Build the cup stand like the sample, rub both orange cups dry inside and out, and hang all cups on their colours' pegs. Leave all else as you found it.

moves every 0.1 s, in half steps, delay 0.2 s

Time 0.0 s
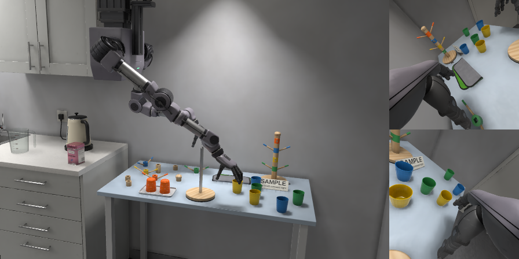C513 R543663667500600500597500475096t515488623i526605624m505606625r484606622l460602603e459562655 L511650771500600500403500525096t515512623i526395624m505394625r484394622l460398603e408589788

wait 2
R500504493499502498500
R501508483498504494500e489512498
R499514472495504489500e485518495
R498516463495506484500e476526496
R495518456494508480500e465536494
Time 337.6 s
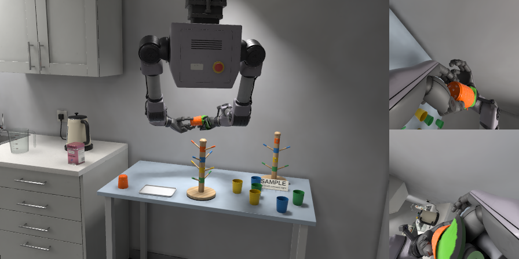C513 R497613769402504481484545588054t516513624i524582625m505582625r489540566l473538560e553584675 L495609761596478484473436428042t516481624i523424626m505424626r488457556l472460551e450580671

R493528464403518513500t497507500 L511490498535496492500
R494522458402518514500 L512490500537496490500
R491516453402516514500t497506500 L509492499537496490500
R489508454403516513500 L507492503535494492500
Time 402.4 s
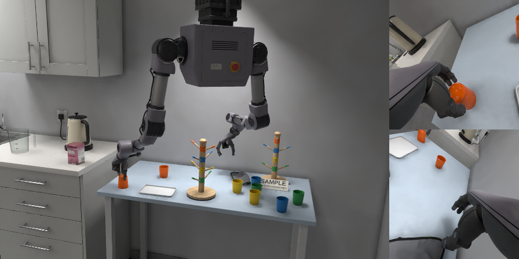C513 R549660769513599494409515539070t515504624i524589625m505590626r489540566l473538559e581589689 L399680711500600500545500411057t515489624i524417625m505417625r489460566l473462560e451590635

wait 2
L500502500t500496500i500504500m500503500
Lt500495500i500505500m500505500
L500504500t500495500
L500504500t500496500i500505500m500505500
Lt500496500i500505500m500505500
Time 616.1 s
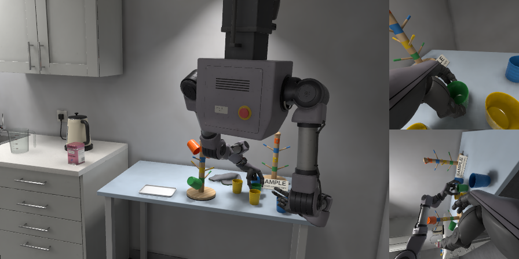C513 R592656617416460538517546587072t515503625i524590625m505590625r489540566l473537559e591623517 L584681692518593467412500452053t515490625i523422626m505422625r489460566l473462560e521612629

Lt501488499i500505500l500500497
Lt501488499i499507500m500507499r500500497
Lm500508498r500500497l500500498
Rt500501500i500499500m500499500 L500496500l500500498
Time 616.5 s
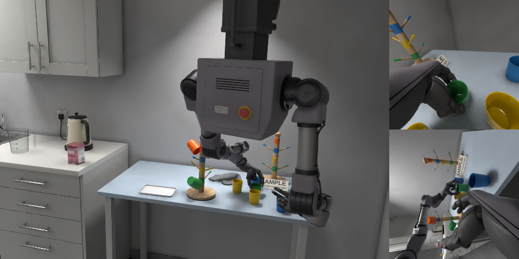C513 R592656617416460538517546587072t515503625i524590625m505590625r489540566l473537559e591623517 L584681692518593467412500452051t515487624i523421626m505422625r489460563l473462557e521612629

R494498502t500503500i500498500m500498500 L500472500r500500497l500500498
R489494505t500508500i500496500m500496499r500500498l500501498 L499442498499498498500
R485494507t499500500i500499500m500499500r500500501l500501500 L499416498497494495500r500499497l500499498
R487494506t500499500i500501500m500501500r500500501 L498402494493490493500
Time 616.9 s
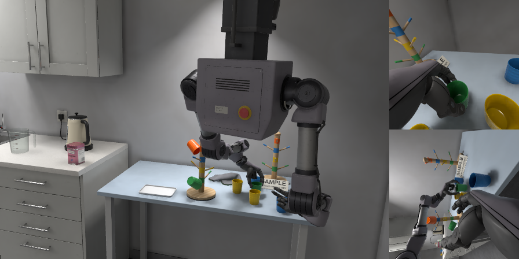C513 R591655617416460538517546587068t515506625i524588625m505588625r489540566l473537559e589623517 L584675692519593467413501451051t515488624i523421626m505422625r489460559l473462555e519613627

R489496505r500500501l500500501 L497390488490486488500
R492496503 L493386478486482483500r500499498l500499498
Rt500499500 L490390463481480479500
R497500499 L489398450476478478500
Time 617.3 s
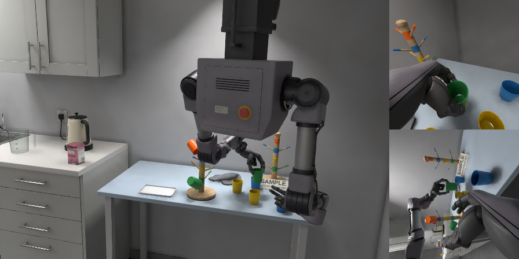C513 R589654618416460538517546587069t515505625i524589625m505589625r489540566l473538559e587623517 L584653690530588464418504443051t515488624i523422626m505422625r488459557l473461553e513617622

L485406433471478474500
L481418419469478470500t500488499r500499500l500499499
R500500500 L481438408466482470500
L481454398463484469500
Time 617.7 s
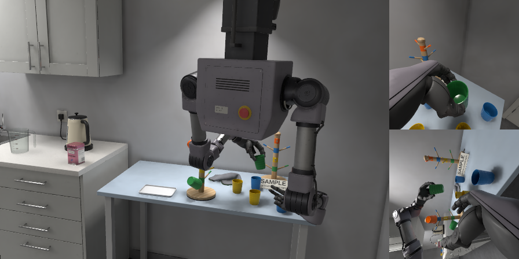C513 R589654618416460538517546587070t515504625i524589625m505589625r489540566l473538559e587623517 L581633676551574456430507429051t515488624i523422626m505422625r488458556l472461551e503621611

L481474393459484467500
L478492390457482463500
L476516397457480463500
L474534402457478466500
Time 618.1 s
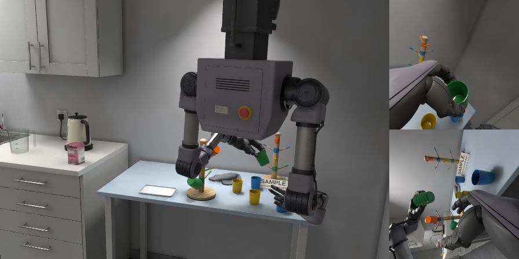C513 R589654618416460538517546587070t515504625i524589625m505589625r489540566l473538559e587623517 L578625654571547448440501420051t514488624i523422626m505422625r488457556l472460551e489623591

L468556411459474470500
L465568420464472474500
L465572435469470482500
L469566449475472488500
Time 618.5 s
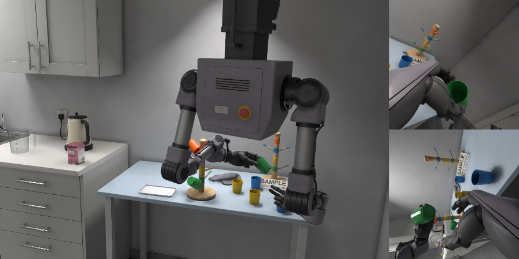C513 R589654618416460538517546587070t515504625i524589625m505589625r489540566l473538559e587623517 L573634636587515453454489412051t514488624i523422626m505422625r488457556l472460551e477617566

L478548466484482494500
L484534479491488497500
L492516491494494499500
L498506497
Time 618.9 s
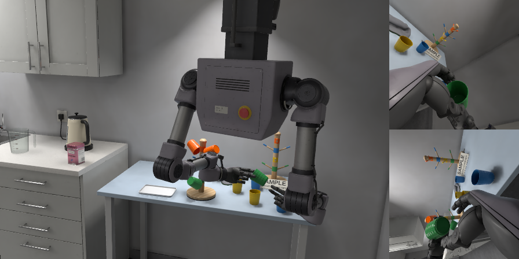C513 R589654618416460538517546587070t515504625i524589625m505589625r489540566l473538559e587623517 L568644628594504466467479408051t514488624i523422626m505422625r488457556l472460551e474612556

L500502500
hold
Lt502487499
hold
R498498501t500501500i500498500m500498500
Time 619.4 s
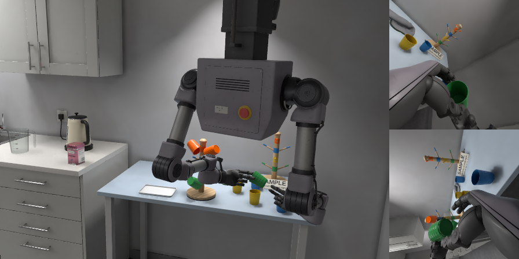C513 R589654618416460538517546587070t515504625i524589625m505589625r489540566l473538559e587623517 L567645628594503467468478408051t514488624i523422626m505422625r488457556l472460551e473612555

R487494506t500504500i500495500m500495500
R474490512501500502500
R467486515501498502500t500504500m500497500
R465484516503498501500i500498500m500498500
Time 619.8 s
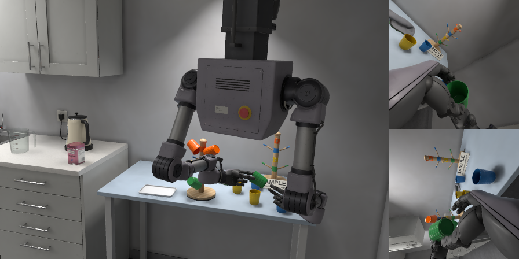C513 R586653619417460538517546587063t515507625i524585625m505585625r489540566l473538559e584623518 L567645628594503467468478408051t515488624i523422626m505423625r488457556l472460551e473612555

R472486511t500507500i500496500m500496500r500500498l500500498
R481492508t500501500i500500501m500501500r500499500l500499500
R492496503i500501500m500501500r500500501
Rr500500501l500500501
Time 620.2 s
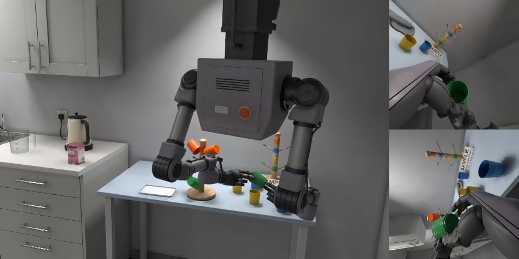C513 R580651622416459536516545588055t515512625i524582625m505582625r489540565l473538558e578622520 L567645628594503467468478408051t515488624i523422626m505423625r488457556l472460551e473612555

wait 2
Rt500503500i500497500m500497500
R498500501t500505500i500495500m500495500
R497498502m500495500
Rt500504500i500495500m500495500
Rt500504500i500495500m500495500
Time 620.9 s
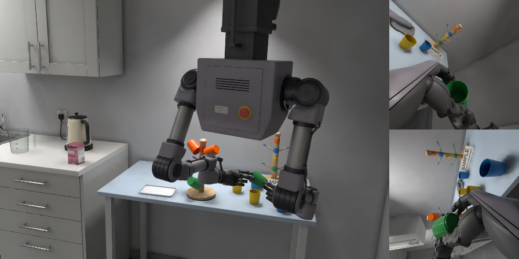C513 R580650622416459536516545588053t515513625i524581625m505581625r489540566l473538559e578622520 L567645628594503467468478408051t515488624i523422626m505423625r488457556l472460551e473612555

R497500499t500504500i500495500m500495500
Rt500504500i500495500m500495500
Rt500501500i500499500m500499500
R500500500t500506499i500498500m500498499r500500499l500500499
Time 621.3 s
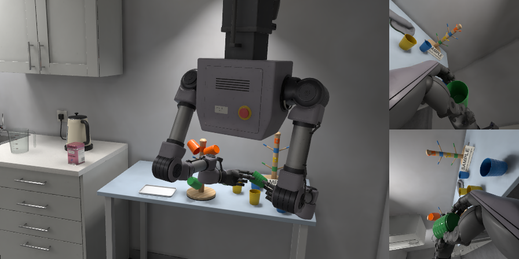C513 R579650622416459536516545588045t515516625i523576625m505576625r489540566l473538559e577622520 L567645628594503467468478408051t515488624i523422626m505423625r488457556l472460551e473612555

Rt500511498i500496499m500496498r500500497l500500497 Lt500487499m500506499
Rt501513498i500494499m500494498 Lt500494500i500503500m500503500
Rr500500497 Lt501500500i500501500m500501500
Rt501513498i499492499m500492499r500500497l500500498 Lt500501500i500499500m500499500
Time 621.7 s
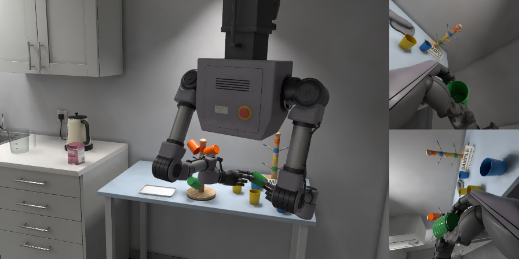C513 R579650622416459536516545588043t515517624i523576625m505576625r489540564l473538557e577622520 L567645628594503467468478408051t515488624i523422626m505423625r488457556l472460551e473612555

Rl500500498
Rr500500497l500500498 Lt500501500i500499500m500499500
Rr500500497l500501498 Li500498500m500499500
Lt500505500i500495500m500495500
Ri500493499m500493498r500501497l500501498 Lt500507500i501491500m500490500r500502505l500501504
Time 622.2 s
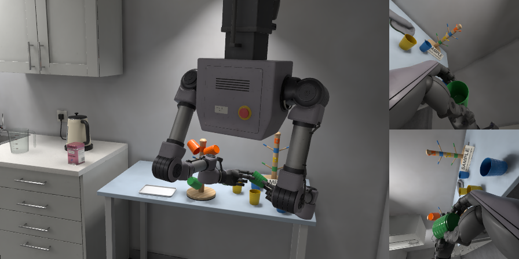C513 R579650622416459536516545588042t515517624i523575625m505575625r489540560l473538554e577622520 L567645628594503467468478408055t515490625i523420626m505421625r488457556l472460551e473612555

Li501491500m500490500r500501505l501503505
Lt500503500r500500506l501502506
Rr500501499l500501498 Lr500501505l500501505
Lr500501505
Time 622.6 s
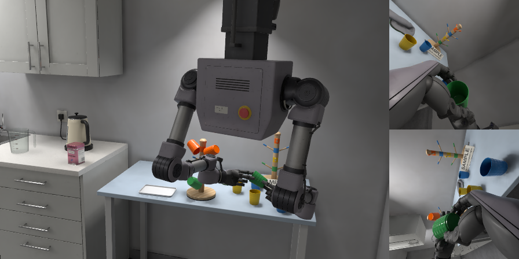C513 R579650622416459536516545588042t515517624i523575625m505575625r488541557l473539552e577622520 L567645628594503467468478408070t515497625i524411626m505412625r488459560l473462555e473612555

R507500500 L494498502t500499500l500500502
R518498498501498497500 L484496505l500500501
R537492498502492492500 L474494505
R555480500505486485500 L466490503
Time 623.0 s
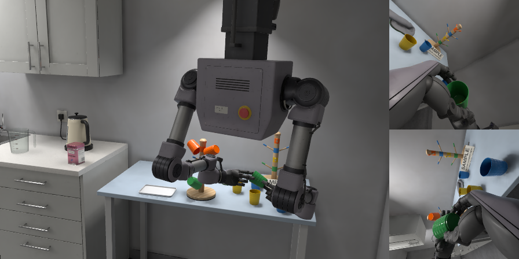C513 R580650622416459536516545588042t515517624i523575625m505575625r488542556l472540551e579622520 L566645628594503467468478408072t515497625i524410626m505410625r489459565l473462559e471612556

R578462506505480475500 L460486493
R593446511506474465500 L456478481502500499500
R605436515504470459500 L458470465
R612434515504470455500 L461466451
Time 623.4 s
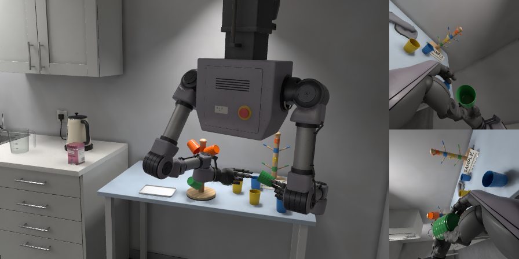C513 R593645622408471525512540591042t515517624i523575625m505575625r488542556l472540551e595623523 L559642628594504467468478408071t515496625i524410626m505410625r489459566l473462559e459607558

R620436515501472450500 L464466445
R620442512496476450500 L470472446
R612450511496480453500 L479478456
R599458509495482460500 L486486468
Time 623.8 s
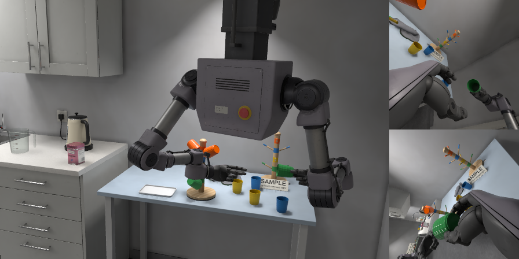C513 R616633624400503505506536593042t515517624i523575625m505575625r488542556l472540551e619619532 L551636618594504467469479407071t515496625i524410626m505410625r489459566l473462559e448596553

R575470506495488470500 L491494482
R550482503496492479500 L496498493
R527492501498496487500
R512496500
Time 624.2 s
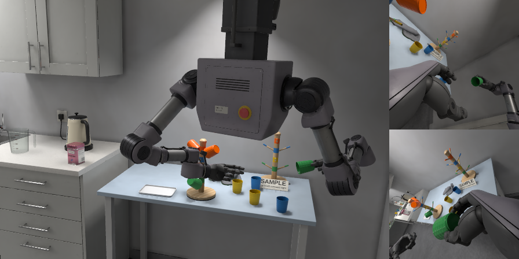C513 R635626625405529494506538592042t515517624i523575625m505575625r488542556l472540551e632613541 L548633612594504467468479407071t515496625i524410626m505410625r489459566l473462559e444592551

L500500500
hold
hold
hold
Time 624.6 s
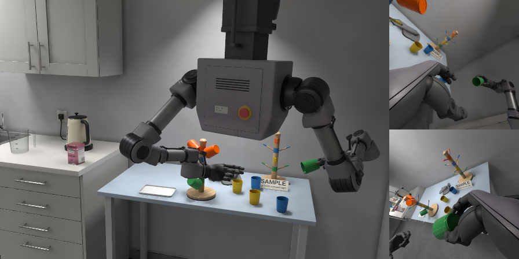C513 R638626625406533492506538592042t515517624i523575625m505575625r488542556l472540551e633612541 L548633612594503467468479408071t515496625i524410626m505410625r489459566l473462559e444592551

hold
R498500501
hold
hold
hold
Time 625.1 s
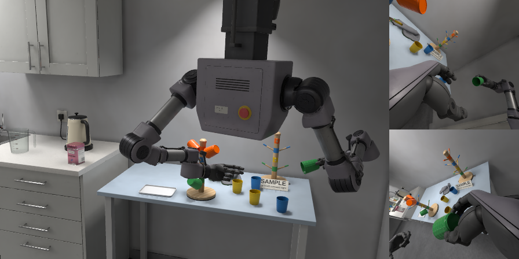C513 R637626625406533492506538592042t515517624i523575625m505575625r488542556l472540551e633612541 L548633612594503467468479408071t515496625i524410626m505410625r489459566l473462559e444592551

B501502503
B505507513
B510515527
B516524542
B520531554
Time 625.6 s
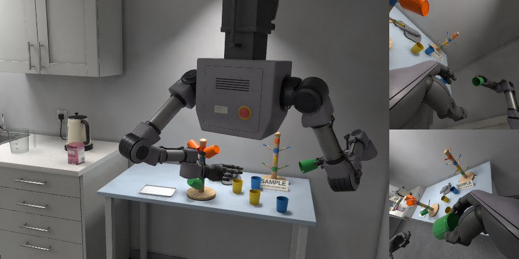C513 R634626632406533489503539592042t515517624i523575625m505575625r488542556l472540551e632612548 L545633615595503470472479406071t515496625i524410626m505410625r489459566l473462559e443592551

B523537565
B525540571
B527542575
B528544578
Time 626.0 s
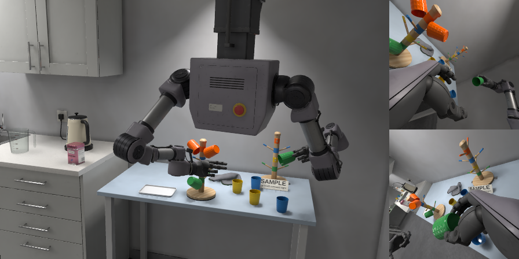C513 R610626663410533473486538591042t515517624i523575625m505575625r488542556l472540551e623612579 L526633631599503487488479403071t515496625i524410626m505410625r489459566l473462559e437592550

B527543575
B525541571
B523536564
B519530554
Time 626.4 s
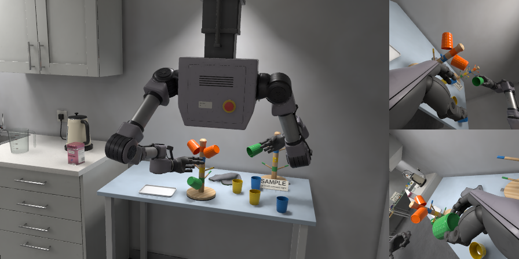C513 R575626695418533453467538586042t515517624i523575625m505575625r488542556l472540551e606612616 L500633645600503509510479403071t515496625i524410626m505410625r489459566l473462559e431592547

B515523542
B510515528
B505507514
hold
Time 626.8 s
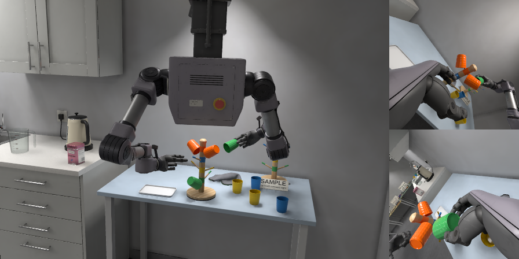C513 R551626709425533443456538581042t515517624i523575625m505575625r488542556l472540551e592612636 L483633650597503522522479405071t515496625i524410626m505410625r489459566l473462559e427592544

hold
hold
hold
hold
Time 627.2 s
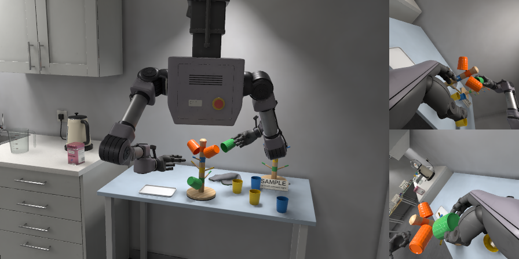C513 R551626709425533443456538581042t515517624i523575625m505575625r488542556l472540551e592612636 L483633650597503523523479405071t515496625i524410626m505410625r489459566l473462559e427592543

hold
R497522492502500496500
R493546485505500490500
R485568491507500486500
